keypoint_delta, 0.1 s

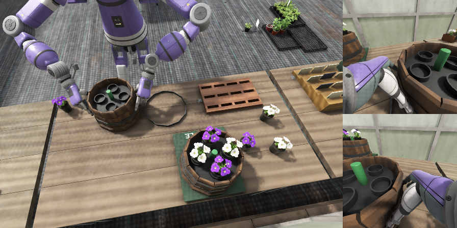R -432 745 512, 51 86 5, 10 0 -100, 74, tips 15 -14 122, 15 106 123, 6 43 74, -10 40 66. L -207 743 534, -51 86 -5, -10 0 99, 73, tips 16 13 122, 15 -106 124, 6 -44 74, -10 -40 66. Base. Camera 838, -2 86 51, 100 3 0

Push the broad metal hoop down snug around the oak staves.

R508500501500500495499500504t500501501i500500500m500500501r500500500 L493500499499500496498500505t500499501i500499500m500500500r500500499 B500500500
